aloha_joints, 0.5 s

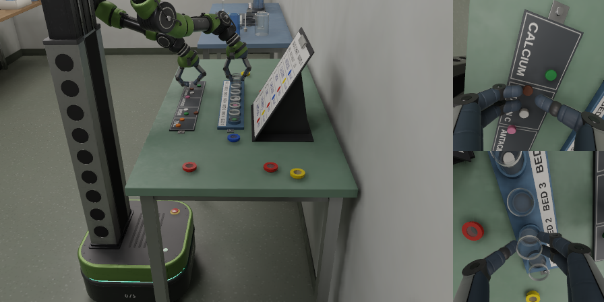R joints -55 27 55 -39 -67 -106, 458 212 64, 0 0 -100, -99 14 0, 29, tips 0 -24 145, 12 22 147, -12 23 146. L joints -10 -41 114 -26 -34 -142, 261 221 25, 6 1 -100, 98 20 6, 18, tips 0 18 129, 12 -17 130, -12 -17 131. Torso joints 795. Base. Camera 500 -1462 655, -5 87 -49, 100 4 -2
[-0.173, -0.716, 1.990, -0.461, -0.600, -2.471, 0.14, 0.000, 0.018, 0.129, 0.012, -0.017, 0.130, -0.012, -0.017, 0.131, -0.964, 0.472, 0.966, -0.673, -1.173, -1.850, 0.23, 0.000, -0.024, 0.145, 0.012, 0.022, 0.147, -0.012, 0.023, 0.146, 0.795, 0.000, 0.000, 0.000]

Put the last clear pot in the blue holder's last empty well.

[-0.181, -0.697, 1.941, -0.498, -0.586, -2.425, 0.14, 0.000, 0.018, 0.129, 0.012, -0.017, 0.130, -0.012, -0.017, 0.131, -0.970, 0.478, 0.931, -0.682, -1.155, -1.826, 0.11, 0.000, -0.016, 0.143, 0.012, 0.015, 0.145, -0.012, 0.017, 0.145, 0.795, 0.000, 0.000, 0.000]
